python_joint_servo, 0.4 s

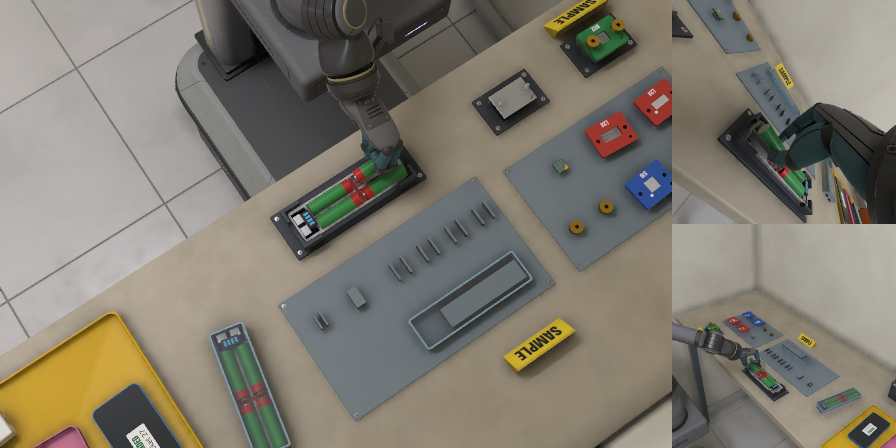R joints 54 -32 21 139 52 31 -69, 384 -120 43, 19 -21 -96, 98 -2 20, 6, tips 13 26 105, 13 52 105, 5 37 54. Torso joints 334. Base. Camera 704 -403 1230, -23 16 -96, 56 83 0
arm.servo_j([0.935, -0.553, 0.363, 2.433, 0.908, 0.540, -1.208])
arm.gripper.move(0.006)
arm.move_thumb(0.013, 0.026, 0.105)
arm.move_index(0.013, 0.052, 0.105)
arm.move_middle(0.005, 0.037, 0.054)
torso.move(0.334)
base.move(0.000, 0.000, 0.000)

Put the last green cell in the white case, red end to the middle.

arm.servo_j([0.909, -0.541, 0.336, 2.451, 0.934, 0.535, -1.249])
arm.gripper.move(0.000)
arm.move_thumb(0.014, 0.033, 0.103)
arm.move_index(0.014, 0.045, 0.103)
